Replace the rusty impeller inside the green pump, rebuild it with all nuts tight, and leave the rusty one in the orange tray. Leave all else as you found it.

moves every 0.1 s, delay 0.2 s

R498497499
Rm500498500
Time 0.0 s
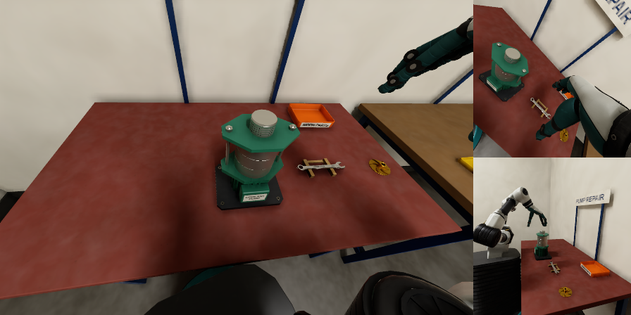C550 R566523292500600500463500593096t515488623i521606624m504606625r487607622l472604602e623529233

Ri498500500m500481499r500489501l500498501
Ri496500500m500456485r500458494l502476507
Ri495500500m502444462r502436467l506446496
Rm502458456r503448447l507438468
Ri498500500m502481468r502475456l504462454
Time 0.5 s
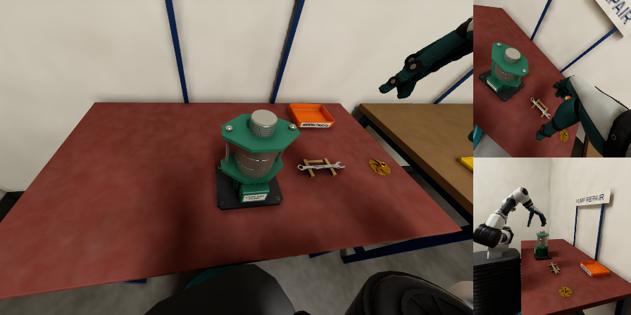C550 R566523292499600500463500593081t515488623i517606624m504562610r488564614l474578609e623529234

Rr501496479l502488462
Rm500499494l500500484
Rm500500495r500501495l501500495
R498495499l500500498e501500503
R498492498r500500498e501497503
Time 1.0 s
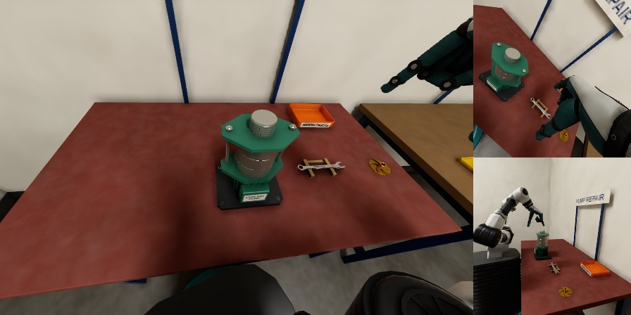C550 R566523292499600500463500593072t515488623i516605624m506543576r490539570l479538561e623529234

R498486498r500500499e502493504
R498481498501500500500e503489506
R498477498r500501499e504484507
R498473498e502473495
R497469498e499459480
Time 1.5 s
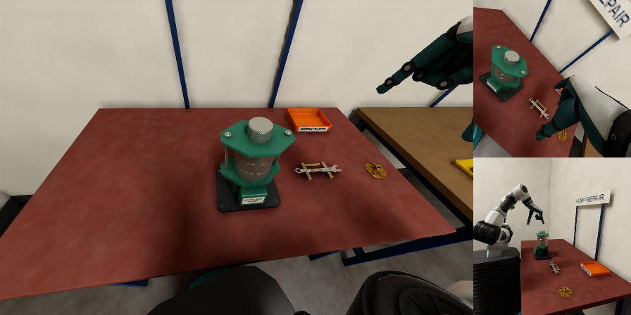C549 R566524295499600501463499593072t515488623i516605624m506543574r490540566l478539560e622530236

R497466498e497453473
R497469498e501465490
R497471500e503474500
R498474501e505479506
R498474501e503476501
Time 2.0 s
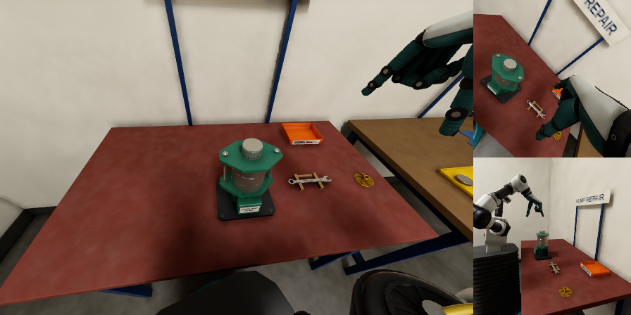C545 R563525301499600501462499593072t515488623i516605624m506543574r490540566l478539560e619525235

R497474500e502475500
R497473500e501472497
R497474500e502475501
R497474500e502475500
R497475501e503478503
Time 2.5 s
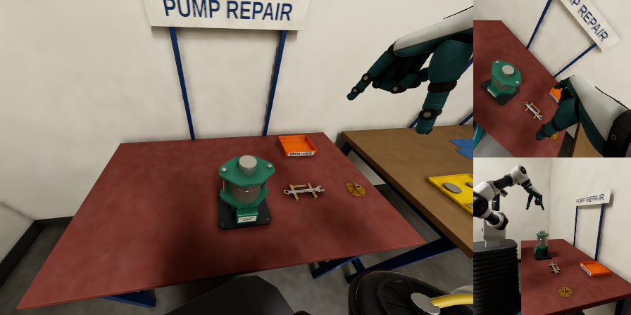C543 R560527307499600501462499593072t515488623i516605624m506543574r490540566l478539560e617524237

R497474501e502474500
R497474501e501474499
R497474501e501474499
R497476501e504481505
R497476501e503480504
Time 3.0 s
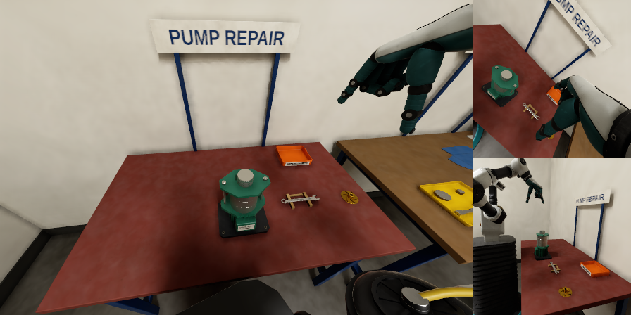C541 R558528311499600501462499593072t515488623i516605624m506543574r490540566l478539560e615522239

R497477501e504481506
R497475501e501476501
R497475501e502478503
R497476501e502479504
R497477501e503481505
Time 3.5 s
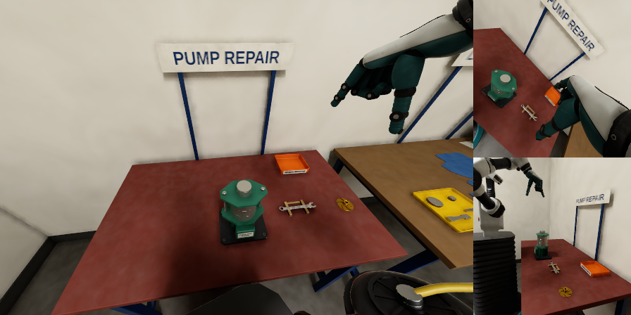C540 R557529314499600501462499593072t515488623i516605624m506543574r490540566l478539560e614521241

R497477502e502481505
R497477502e503481505
R497478502499500500500e503483507
R496479501e505487510
R497481501e509498521
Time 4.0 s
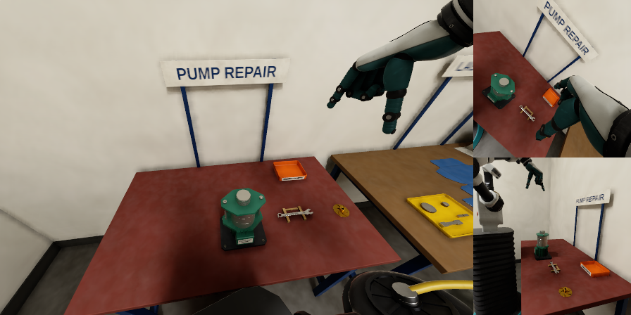C539 R556530317499600500462499593072t515488623i516605624m506543574r490540566l478539560e613521243

R497485501e509505523
R497491502e506505517
hold
hold
hold
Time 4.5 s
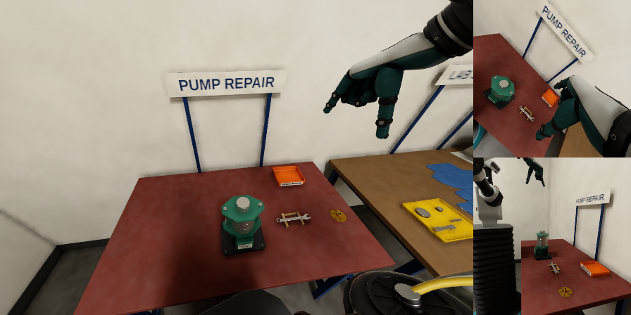C538 R555533318499600500462500592072t515488623i516605624m506543574r490540566l478539560e615527249

hold
hold
hold
R497497502
R498496504501499500500
R498494507502499500500
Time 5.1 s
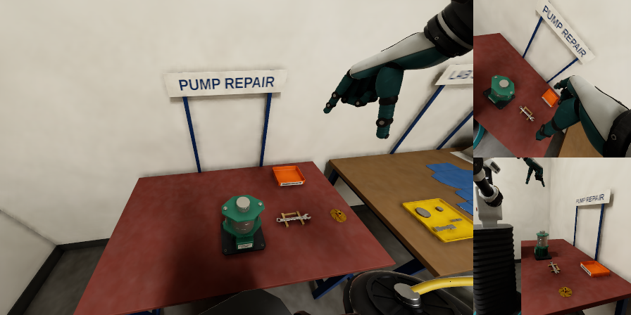C538 R556533317499600500462500593072t515488623i516605624m506543574r490540566l478539560e615527249

R499492511503498501500
R501490514504497501500
R502489518505496502500
R503489522506496503500
R504489526507496503500
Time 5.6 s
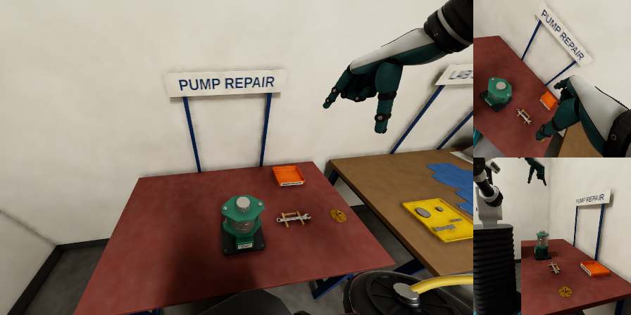C538 R557531322498600504459495591072t515488623i516605624m506543574r490540566l478539560e616529253

R505489529507496503500
R507489532508496503500
R507490535508496503500
R507493539508496504500e493527536
R509496542507497504500e491525534
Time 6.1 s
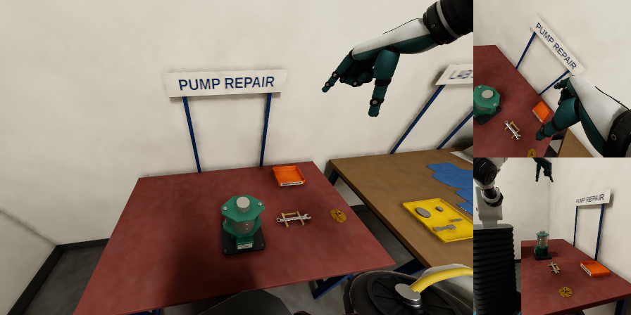C538 R560526335491598516453482587072t515488623i516605624m506543574r490540566l478539560e616541269

R508500544507497504500e486532542
R507504547506498503500e483530540
R505509548505498503500e480530539
R503514549504498502500
R501520549503499502500
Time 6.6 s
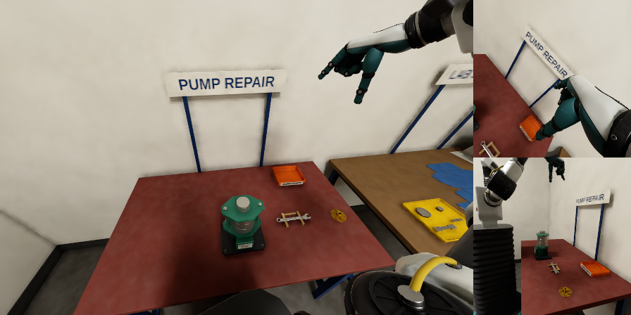C538 R565527356484595526451470582072t515488623i516605624m506543574r490540566l478539560e609555286

R497527549502499501500
R493532548501499500500
R488537546499498499500
R483541543498498499500
R478544540497498498500
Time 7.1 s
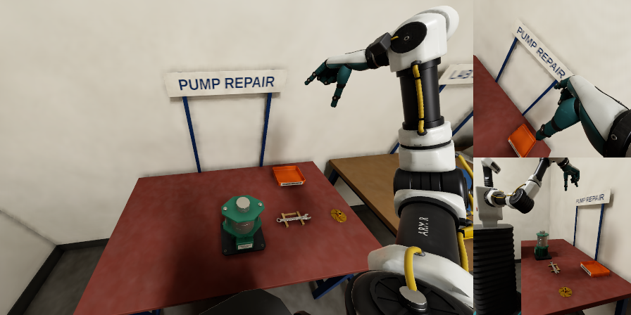C538 R565540380480594528449466579072t515488623i516605624m506543574r490540566l478539560e593569304

R474547536496497497500
R469547530495496496500
R466547525495496495500
R463546520495495494500
R461545516495494494500
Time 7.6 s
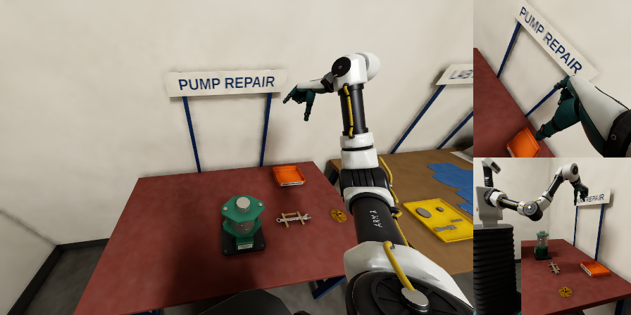C538 R553563398482596520444473578072t515488623i516605624m506543574r490540566l478539560e572580315

R460542511494494494500
R460539507494494494500
R461535503495493494500
R463532501496493494500
R467528499496493494500
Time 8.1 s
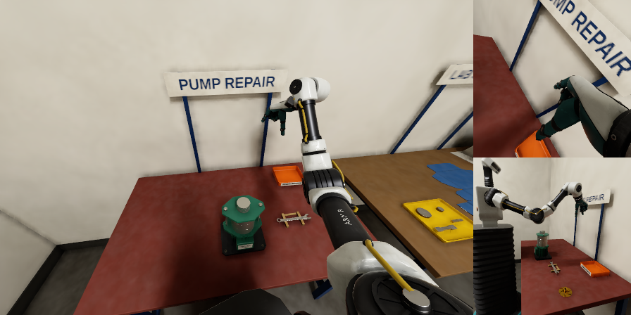C538 R535585404490599509434487574072t515488623i516605624m506543574r490540566l478539560e553586319

R470523497496494495500
R474518496497495496500
R478514496498496497500
R484511496498497497500
R489506496499498498500
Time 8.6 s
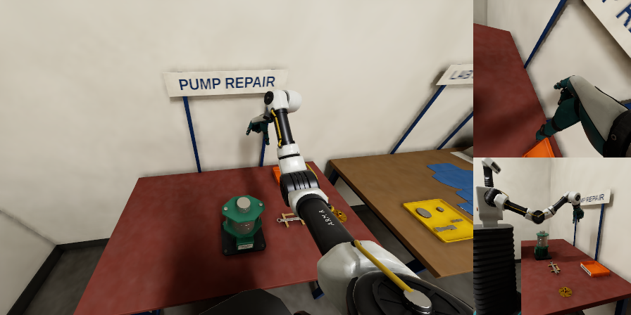C538 R521598404498600502426497567072t515488623i516605624m506543574r490540566l478539560e541589319

R494502497
R497499498500499500500
hold
hold
hold
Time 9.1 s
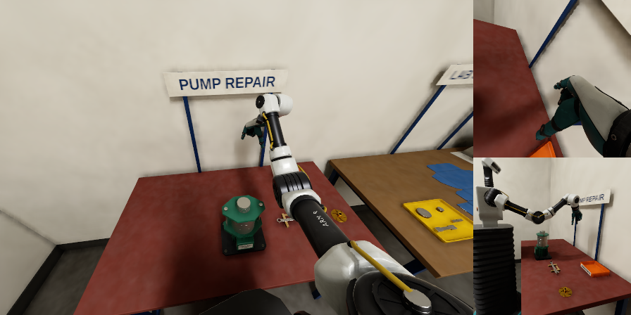C538 R517601404500600500424500565072t515488623i516605624m506543574r490540566l478539560e538589319

hold
hold
R499497497
hold
R499497497
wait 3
B498500501
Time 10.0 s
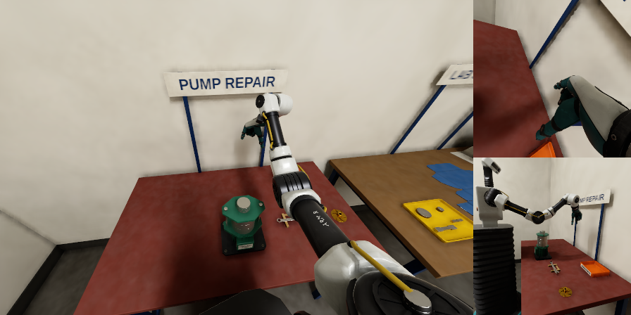C538 R517600403500600500424500565072t515488623i516605624m506543574r490540566l478539560e538589319

B492499505
B482498510
B471496517
B460495523
B451494528
B443493532
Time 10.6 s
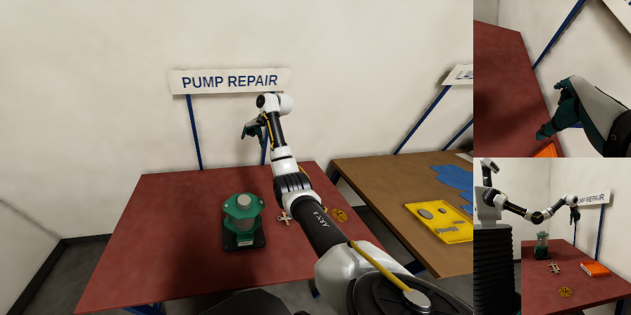C539 R518601402500600499424500565072t515488623i516605624m506543574r490540566l478539560e540590315

B438491536
B433490539
B431490541
B430490541
R499498499 B431490540
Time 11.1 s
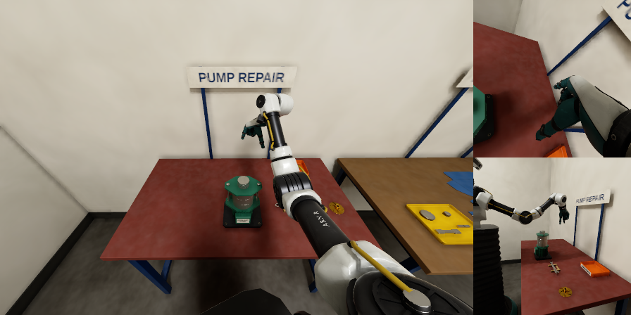C538 R517600403500600500424500565072t515488623i516605624m506543574r490540566l478539560e539589317

B435491538
B440492535
B445493532
B454494527
B462495522
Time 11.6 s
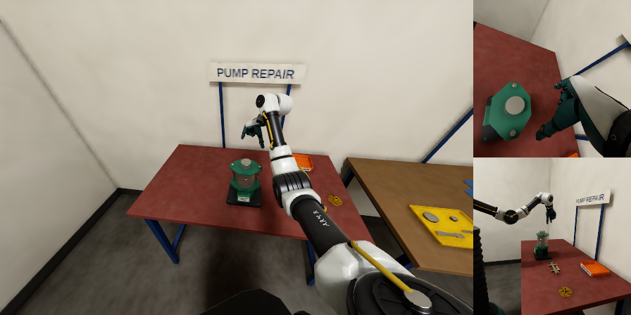C538 R517600404500600500424500565072t515488623i516605624m506543574r490540566l478539560e538589319

B473497516
B484498509
hold
hold
hold
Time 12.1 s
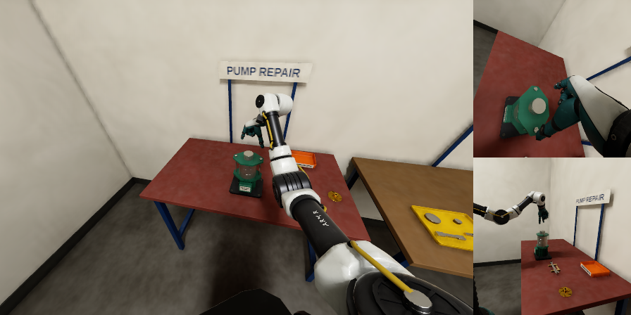C538 R517600404500600500424500565072t515488623i516605624m506543574r490540566l478539560e537589321

hold
hold
hold
hold
hold
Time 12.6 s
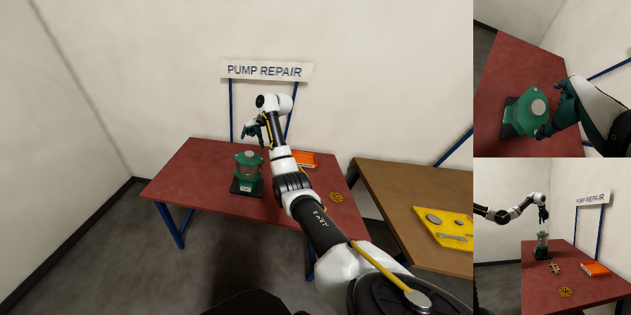C538 R517600403500600500424500565072t515488623i516605624m506543574r490540566l478539560e538589319

hold
hold
hold
R503503497500505500500t500509501i500491501
R507508497500510500500t500512501i500489501
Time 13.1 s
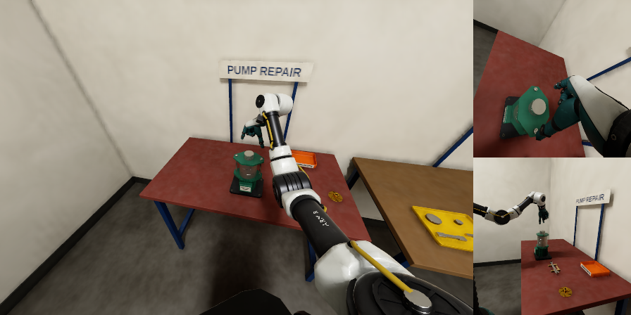C538 R517600403500600500424500565072t515488623i516605624m506543574r490540566l478539560e538589319

R510512497500516500500t500513501i500487501
R511512498501518500500t500510497i499487491
R509512498501520500500t500511491i500486486
R508511498500520499500t501513483i501488483
R507510498500520499500t500510485i501490490
